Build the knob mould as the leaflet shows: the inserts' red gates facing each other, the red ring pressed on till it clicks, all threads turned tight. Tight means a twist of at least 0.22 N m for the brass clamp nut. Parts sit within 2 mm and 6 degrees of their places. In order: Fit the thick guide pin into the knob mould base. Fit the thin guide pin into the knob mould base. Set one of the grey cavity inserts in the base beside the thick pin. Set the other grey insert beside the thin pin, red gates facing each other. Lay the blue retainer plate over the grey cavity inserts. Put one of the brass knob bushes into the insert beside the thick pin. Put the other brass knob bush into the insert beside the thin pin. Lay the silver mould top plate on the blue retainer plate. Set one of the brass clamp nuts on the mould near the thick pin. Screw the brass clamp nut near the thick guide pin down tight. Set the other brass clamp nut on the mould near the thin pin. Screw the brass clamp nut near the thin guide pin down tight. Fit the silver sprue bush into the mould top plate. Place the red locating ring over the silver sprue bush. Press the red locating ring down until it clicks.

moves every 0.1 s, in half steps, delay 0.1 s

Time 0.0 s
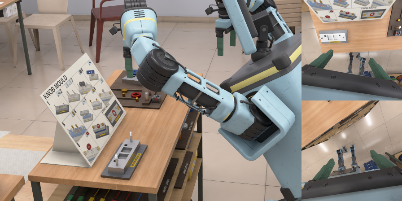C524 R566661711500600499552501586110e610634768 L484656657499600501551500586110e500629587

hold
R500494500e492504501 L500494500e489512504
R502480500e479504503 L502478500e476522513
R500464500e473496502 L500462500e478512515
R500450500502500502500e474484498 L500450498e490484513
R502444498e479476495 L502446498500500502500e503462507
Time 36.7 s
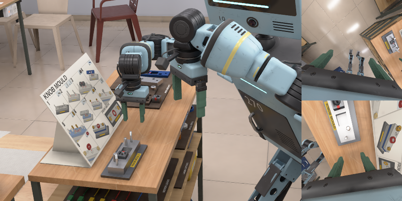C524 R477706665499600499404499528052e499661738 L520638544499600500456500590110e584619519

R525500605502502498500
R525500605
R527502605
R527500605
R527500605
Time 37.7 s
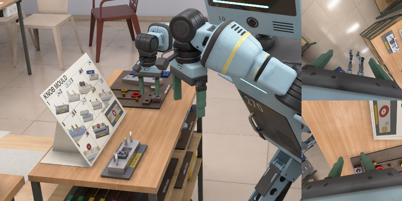C524 R491706722500600500405500530052e547655774 L520638544499600500456500590110e584619519

R523502601500502498500e588492519
R520512586
R516524569
R510530542
R503530519
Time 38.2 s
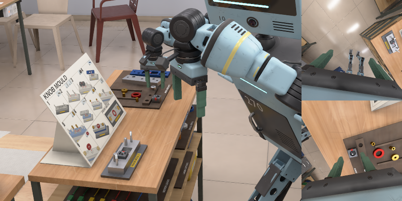C524 R497710742501600500405501531052e565653777 L520638544499600500456500590110e584619519

R501522504
R500514500
hold
R500502500
hold
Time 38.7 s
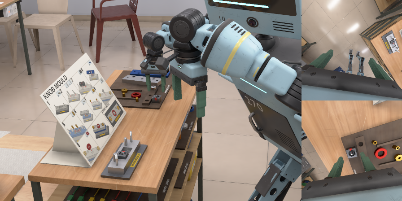C524 R497713743500600500405500531052e565653777 L520638544499600500456500590110e584619519

hold
R500510500
R500522500
R498528498
R498528498
R500526500
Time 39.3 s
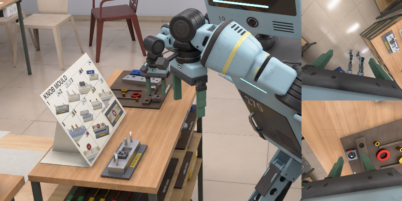C524 R496719743501600500405501531052e564653777 L520638544499600500456500590110e584619519

R500520500e498508500
R500512500
hold
hold
R500500500500500500460
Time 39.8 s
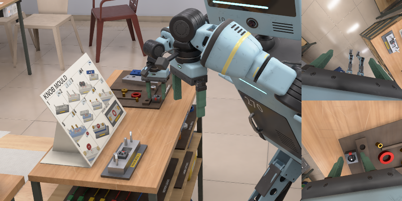C524 R496722743501600500405500531052e564654777 L520638544499600500456500590110e584619519

R500500500500500500460
R500500500500500500460
R500500500500500500465
R500496500
R500482500
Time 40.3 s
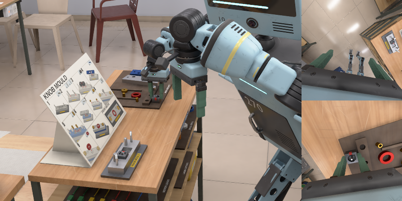C524 R497722743501600500405500531033e564654777 L520638544499600500456500590110e584619519

R500464500
R499440496
R498422488
R493424467500498500500e476506498
R486436441
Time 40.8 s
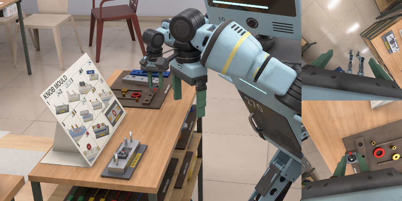C524 R496706740500600500405500530033e563653777 L520638544499600500456500590110e584619519

R480460418
R476484403
R475496397
R475498395500498500500
R475500395
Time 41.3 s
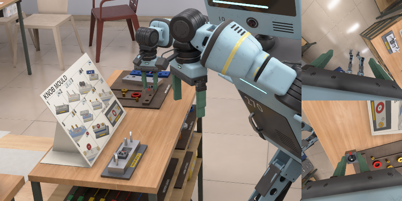C524 R489700714500600500404500529033e539655772 L520638544499600500456500590110e584619519

R475500395
R473498395
R473498395
R475498397e412508426
R475498397500498502500e419504421
